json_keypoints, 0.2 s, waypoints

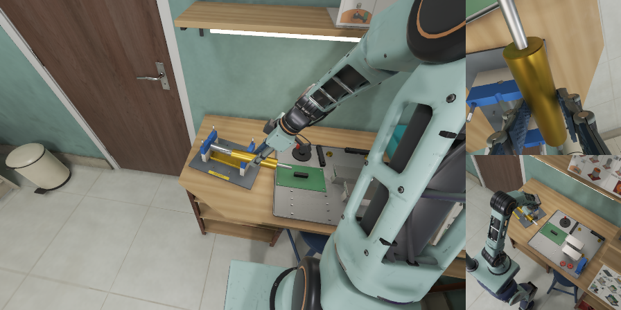R 443 125 200, 8 42 -91, -98 18 0, 39. Base. Camera -4 146 737, 63 9 -77, 14 -99 0
{"arm": {"points": [433.5, 74.8, 308.4, 471.8, 119.2, 199.6, 413.5, 130.0, 199.7]}, "base": [0.0, 0.0, 0.000]}

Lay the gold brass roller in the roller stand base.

{"arm": {"points": [463.9, 122.0, 317.0, 498.0, 167.5, 208.5, 450.3, 177.6, 208.7]}, "base": [-0.1, 0.0, 0.000]}
